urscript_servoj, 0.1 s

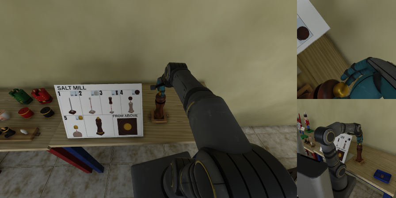R joints 18 -18 10 123 8 39 -8, 424 -22 1019, -2 -1 -100, 100 -6 -1, 33, tips 12 17 104, 20 62 106, 5 62 105. Torso joints 475. Base. Camera 16 140 1445, 65 -16 -74, -23 -97 0
servoj([0.3076, -0.3129, 0.1691, 2.1402, 0.1344, 0.6836, -0.1455])
rq_move(151)
set_thumb([0.012, 0.017, 0.104])
set_index([0.020, 0.062, 0.106])
set_middle([0.005, 0.062, 0.105])
set_torso([0.475])
set_base([0.000, 0.000, 0.0000])

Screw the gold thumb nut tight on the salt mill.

servoj([0.0828, -0.1617, -0.2101, 2.0082, 0.5727, 0.9416, -1.1476])
set_thumb([0.013, 0.017, 0.104])
set_middle([0.005, 0.063, 0.105])
